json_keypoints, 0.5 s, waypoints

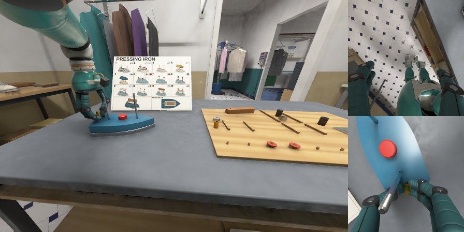R 612 -206 54, 0 -4 -100, -36 93 -4, 8, tips 0 -13 144, 12 13 146, -12 12 145. L 338 155 307, 0 0 -100, 0 -100 0, 126, tips 0 75 145, 12 -74 147, -12 -74 147. Base. Head -52 23. Camera 165 -73 213, 57 -72 -39, -78 -62 0
{"right": {"points": [612.7, -201.4, 174.3, 617.5, -219.3, 54.9, 607.2, -192.9, 53.9], "thumb": [0.0, -13.2, 144.2], "index": [11.5, 12.7, 145.6], "middle": [-11.5, 11.9, 145.4]}, "left": {"points": [338.4, 155.5, 427.5, 338.1, 81.9, 307.8, 338.1, 228.0, 307.2], "thumb": [0.0, 75.1, 145.4], "index": [11.5, -74.0, 146.6], "middle": [-11.5, -74.0, 146.6]}, "base": [0.0, 0.0, 0.000], "head": [-0.901, 0.401]}

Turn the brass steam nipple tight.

{"right": {"points": [610.6, -201.2, 175.7, 607.6, -219.8, 56.3, 614.9, -192.3, 55.2], "thumb": [0.0, -13.7, 144.6], "index": [11.5, 13.8, 145.9], "middle": [-11.5, 13.0, 145.9]}, "left": {"points": [338.3, 155.5, 427.5, 338.0, 82.0, 307.8, 338.0, 228.1, 307.2]}, "base": [-0.1, 0.1, 0.000], "head": [-0.899, 0.400]}
